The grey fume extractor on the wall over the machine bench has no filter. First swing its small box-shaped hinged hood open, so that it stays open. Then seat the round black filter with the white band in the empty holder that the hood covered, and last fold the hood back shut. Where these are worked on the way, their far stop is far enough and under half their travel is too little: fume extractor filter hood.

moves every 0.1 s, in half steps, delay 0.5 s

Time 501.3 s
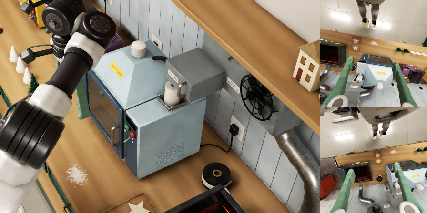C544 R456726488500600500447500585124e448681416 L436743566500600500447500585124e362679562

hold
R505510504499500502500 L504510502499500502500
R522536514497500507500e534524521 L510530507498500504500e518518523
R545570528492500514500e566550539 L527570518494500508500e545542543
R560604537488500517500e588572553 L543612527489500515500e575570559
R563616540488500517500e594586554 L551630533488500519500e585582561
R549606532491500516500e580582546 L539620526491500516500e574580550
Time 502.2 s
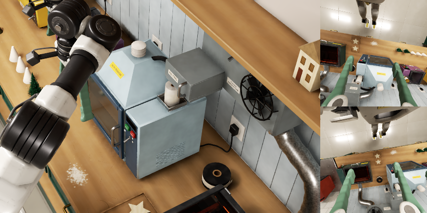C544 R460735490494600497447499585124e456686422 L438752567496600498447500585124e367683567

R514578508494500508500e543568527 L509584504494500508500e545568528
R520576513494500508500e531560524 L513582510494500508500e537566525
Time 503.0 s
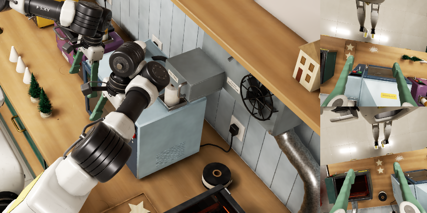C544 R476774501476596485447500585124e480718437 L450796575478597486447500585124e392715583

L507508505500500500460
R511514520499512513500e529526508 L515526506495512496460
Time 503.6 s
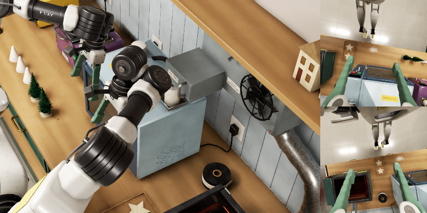C544 R476775501476596485447500585124e480719437 L450796575478597486447500585124e392716583

R585558591501554538500e558598532 L551536478489546450465e464560602
R593556573500552530500 L532510472500548445500e454548587
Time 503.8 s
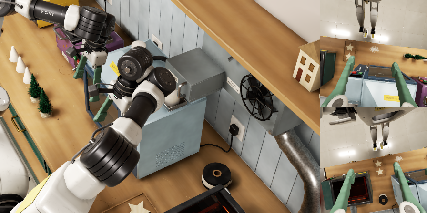C544 R477777505465593488456495590124e487725439 L452801575480597485456505590105e392719589

R601556559497552527500 L514494473511552444500e445536572
R605560550496552524500 L500488485525558441500e440530563
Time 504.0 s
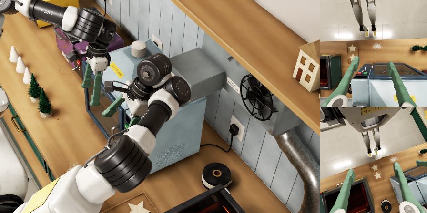C544 R482782514449586497474489596124e495734442 L458809575489598482473514595077e391724599

R605564543494552524500 L491492500539564441500e442532558
R596564544494550524500 L494494515548566440500e444530548
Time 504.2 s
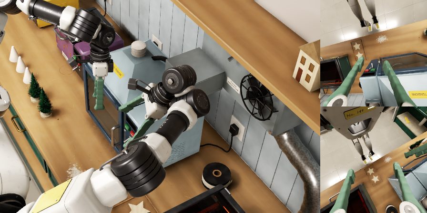C544 R492789524437577507496487599124e501745446 L464814573503598479493522597048e388731610

R582564548494550524500 L499496522552562444500
R567564551495548522500 L507494518549556447500
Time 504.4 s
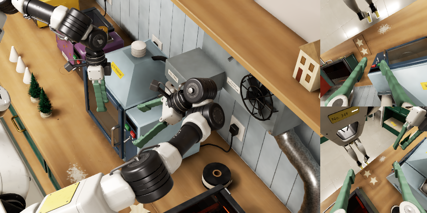C544 R502795531432571518516490598124e506756448 L466813570520596480517516597042e382734617

R559560554499546517500 L514488513545552452500
R555564554498546514500 L520486513542544459500
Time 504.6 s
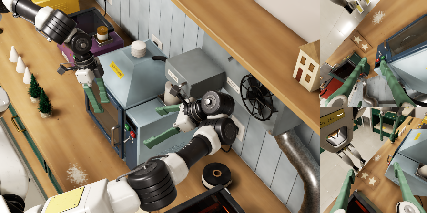C544 R514802535430564530535495594124e509765450 L465812570537592487541496591042e376738623

R551562553499544513500 L526482511537538464500e473536527
R550558546500542511500e503514493 L528482510536534468500e477538527
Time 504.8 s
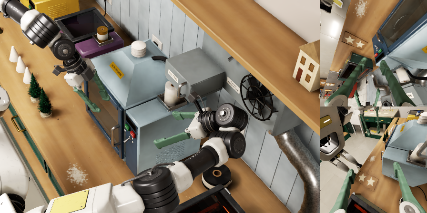C544 R523809540430558541551502586124e511774452 L464812572554584494557469576042e370740628

R548558540500540509500e504508491 L528482512535532469500e478540525
R548552534500538509500e502506490 L526482511536528472500
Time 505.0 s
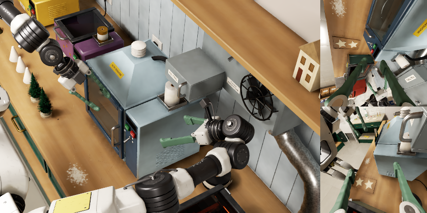C544 R529815546434554552565507576124e512780453 L466811573568573495563446556042e365744632

R544552530500536509500e503504488 L526482511537526475500
R544548525501536507500e504494486 L526482511538524477500
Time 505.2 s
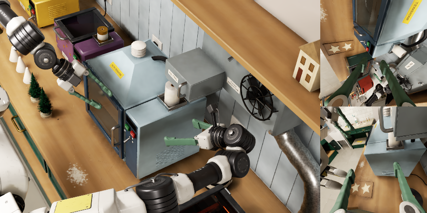C544 R534822551440551562576511564124e512784454 L469809575576564494561431538042e362748635

R541550520499534506500e504492480 L526486511537522479500
R540544519499534506500e504494480 L525486508540520478500
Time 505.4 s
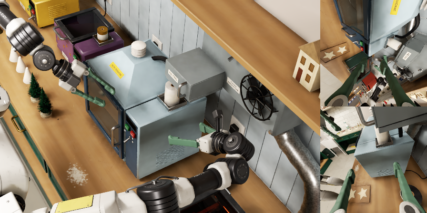C544 R540829556448549570584515553124e512785453 L472806576583556493556420521042e360752637

R535542520498532506500e503494482 L524488506542518479500
R533544519498532506500e503498482 L523492503544516480500
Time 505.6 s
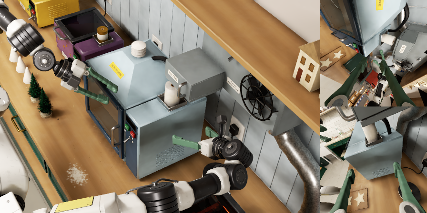C544 R544834559455547576589518541124e513786452 L474804577587549492549413504042e359755639

R532538521498534504500e503496484 L522488499544514478500
R529544519497536503500e502498486 L521494496544510478500
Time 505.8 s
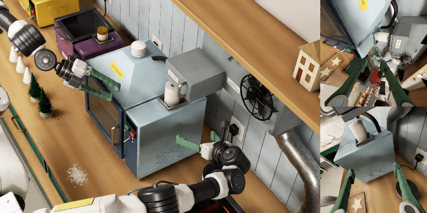C544 R549840561464546581593521530124e513786450 L477803579590543491542410487042e358759641

R526542520497538503500e502502486 L519498495544506478500
R523548523495540502500e501510492 L516502494543500477500
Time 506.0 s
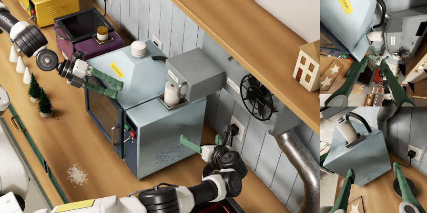C544 R553845563473545585595523518124e513787448 L480802579592538492534411471042e358762642

R520554524493542501500e501518498 L515506491541494476500
R519548521492542499500e501518503 L512508492537488481500
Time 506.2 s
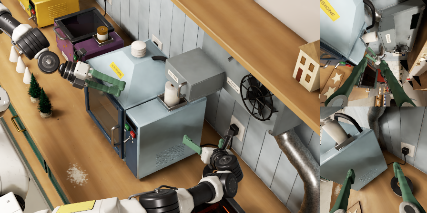C544 R556849565483545587597525506124e514787447 L482800579595532492525415454042e359765643

R516550513491540496500e500516511 L507510494530484487500
R516546509490540493500 L506508492527482488500e556546487
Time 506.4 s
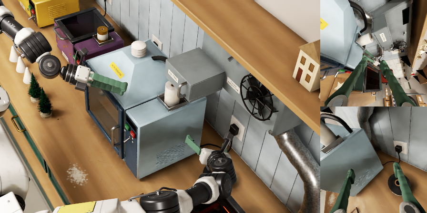C544 R560854568494546588596526492124e514787445 L485800579597525495517422440042e361768643

R515546505491542492500 L509508484529480493500e573558483
R513550501490542489500 L514508478529480497500e582578477
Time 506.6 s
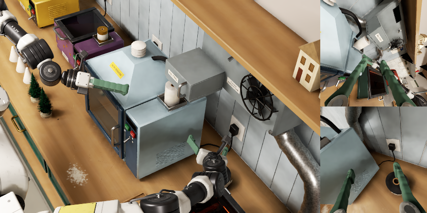C544 R562859570508548587594527477124e514789445 L486800578599517500512431429042e366772643

R512544498491536490500 L521498472527486499500e574600471
R509540493491532492500 L523498471525488502500e565592465
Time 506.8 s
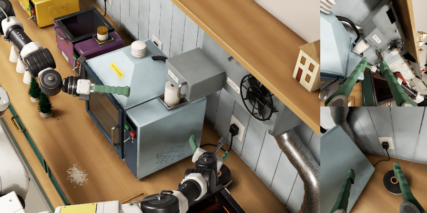C544 R563865572521551583589525462124e514791446 L487802577599512508513439422042e372776642

R509528493493530491500 L530478467524490504500e563566460
R506532492493528491500 L535476460524494506500e562558453
